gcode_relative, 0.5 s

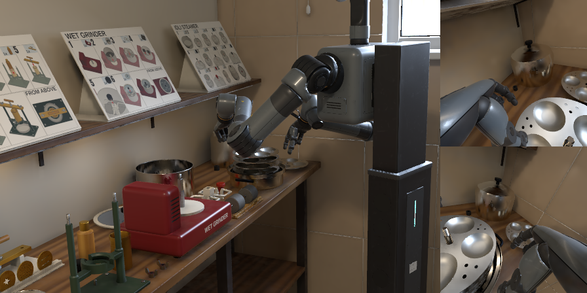R 412 -56 934, 20 27 -94, 73 -69 -5, 42, tips 17 3 124, 27 88 125, 6 35 76, -13 40 67. L 570 101 960, -12 -32 -94, -98 20 6, 33, tips 17 -11 123, 26 -79 125, 6 -44 75, -13 -40 66. Base. Camera -1095 1673 1473, 72 -65 -22, -68 -74 -4

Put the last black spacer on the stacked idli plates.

T1 G91 G1 X-4.4 Y-2.3 Z-1.7 A-0.1 B-0.4 C-0.9 S41.9
T2 G91 G1 X87.3 Y-84.6 Z-29.0 A-0.5 B1.2 C13.3 S28.8
T2 M100 (thumb) 0.1 -1.2 0.0
T2 M100 (index) 0.0 0.7 -1.2
T2 M100 (middle) 0.0 0.1 -1.0
T2 M100 (ring) 0.0 0.0 0.9
